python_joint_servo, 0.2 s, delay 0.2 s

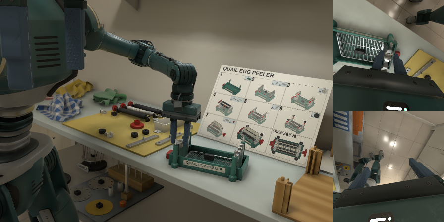R joints 12 116 13 117 -55 99 -150, 303 -373 1243, 0 0 -100, 0 -100 0, 110. L joints 57 58 -73 116 70 -87 -49, 387 244 927, 0 0 -100, -97 25 0, 29. Torso joints 475. Base. Camera 481 -707 1304, -14 95 -28, 99 16 4
right.servo_j([0.205, 2.025, 0.230, 2.039, -0.964, 1.735, -2.617])
right.gripper.move(0.110)
left.servo_j([1.001, 1.017, -1.282, 2.027, 1.223, -1.513, -0.851])
left.gripper.move(0.029)
torso.move(0.475)
base.move(0.000, 0.000, 0.000)

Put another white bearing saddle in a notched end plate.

right.servo_j([0.207, 2.024, 0.229, 2.039, -0.965, 1.736, -2.617])
left.servo_j([1.028, 1.033, -1.258, 2.047, 1.261, -1.549, -0.840])
left.gripper.move(0.033)
